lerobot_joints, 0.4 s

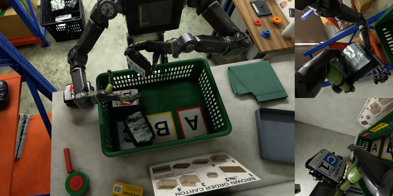R joints 23 43 -13 90 146 -78 33, 411 -194 352, -56 74 39, 74 65 -16, 96, tips 15 -36 106, 21 130 107, 4 130 108, -13 131 105, -30 123 86. L joints 72 31 -67 124 72 -21 -66, 384 -126 422, 65 -74 -15, 73 67 -17, 96, tips 16 16 121, 21 -115 118, 4 -113 122, -13 -111 119, -28 -108 100. Torso joints 456. Base. Camera 835 -171 1087, -40 7 -91, 18 98 -1
{"right_j1.pos": 22.6, "right_j2.pos": 43.5, "right_j3.pos": -12.6, "right_j4.pos": 90.0, "right_j5.pos": 146.2, "right_j6.pos": -78.0, "right_j7.pos": 33.1, "right_grip.pos": 100, "right_thumb_x.pos": 14.8, "right_thumb_y.pos": -36.0, "right_thumb_z.pos": 106.0, "right_index_x.pos": 21.4, "right_index_y.pos": 129.8, "right_index_z.pos": 106.8, "right_middle_x.pos": 3.7, "right_middle_y.pos": 130.3, "right_middle_z.pos": 108.1, "right_ring_x.pos": -12.9, "right_ring_y.pos": 131.0, "right_ring_z.pos": 104.9, "right_little_x.pos": -30.2, "right_little_y.pos": 123.2, "right_little_z.pos": 85.7, "left_j1.pos": 71.7, "left_j2.pos": 30.9, "left_j3.pos": -67.3, "left_j4.pos": 124.4, "left_j5.pos": 72.1, "left_j6.pos": -20.7, "left_j7.pos": -66.0, "left_grip.pos": 100, "left_thumb_x.pos": 15.6, "left_thumb_y.pos": 15.8, "left_thumb_z.pos": 120.5, "left_index_x.pos": 21.1, "left_index_y.pos": -115.0, "left_index_z.pos": 117.6, "left_middle_x.pos": 4.5, "left_middle_y.pos": -113.0, "left_middle_z.pos": 121.8, "left_ring_x.pos": -12.8, "left_ring_y.pos": -111.4, "left_ring_z.pos": 119.4, "left_little_x.pos": -28.3, "left_little_y.pos": -107.8, "left_little_z.pos": 100.0, "t1.pos": 456.3, "forward.pos": 0.0, "left.pos": 0.0, "turn_left.pos": 0.0}

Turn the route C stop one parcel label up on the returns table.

{"right_j1.pos": 22.7, "right_j2.pos": 42.8, "right_j3.pos": -13.0, "right_j4.pos": 90.2, "right_j5.pos": 146.4, "right_j6.pos": -77.7, "right_j7.pos": 33.6, "right_grip.pos": 100, "right_thumb_x.pos": 15.0, "right_thumb_y.pos": -36.5, "right_thumb_z.pos": 105.5, "right_index_x.pos": 21.3, "right_index_y.pos": 130.1, "right_index_z.pos": 106.5, "right_middle_x.pos": 3.7, "right_middle_y.pos": 130.4, "right_middle_z.pos": 108.0, "right_ring_x.pos": -12.9, "right_ring_y.pos": 131.2, "right_ring_z.pos": 104.8, "right_little_x.pos": -30.9, "right_little_y.pos": 124.8, "right_little_z.pos": 83.2, "left_j1.pos": 71.5, "left_j2.pos": 30.9, "left_j3.pos": -66.9, "left_j4.pos": 125.0, "left_j5.pos": 70.9, "left_j6.pos": -20.8, "left_j7.pos": -65.7, "left_grip.pos": 100, "left_thumb_x.pos": 10.6, "left_thumb_y.pos": -8.2, "left_thumb_z.pos": 124.5, "left_index_x.pos": 20.7, "left_index_y.pos": -101.9, "left_index_z.pos": 122.0, "left_middle_x.pos": 4.9, "left_middle_y.pos": -100.2, "left_middle_z.pos": 124.2, "left_ring_x.pos": -11.8, "left_ring_y.pos": -100.4, "left_ring_z.pos": 122.4, "left_little_x.pos": -28.3, "left_little_y.pos": -107.9, "left_little_z.pos": 100.1, "t1.pos": 456.4, "forward.pos": 0.1, "left.pos": 0.0, "turn_left.pos": 0.0}
